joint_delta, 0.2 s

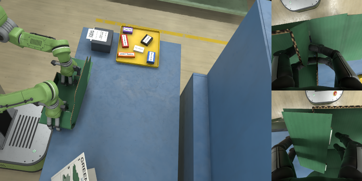R joints -15 -22 26 106 131 131 59, 381 -122 865, 10 1 -100, 4 100 2, 101, tips 18 -59 146, 18 58 146, -18 59 147, -18 -58 147. L joints -15 -24 25 102 142 113 55, 391 117 833, 18 -3 -98, 22 98 1, 0, tips 19 -14 128, 18 -27 134, -18 -6 130, -18 9 129. Torso joints 781. Base. Camera 641 -627 2064, 6 52 -85, 99 11 13

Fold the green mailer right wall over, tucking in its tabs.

R483497513515500520509499t500501500i500501500m500500500r500500500 L498501499498499497502500t500486484i500525491m500510494r500490494 B500500500
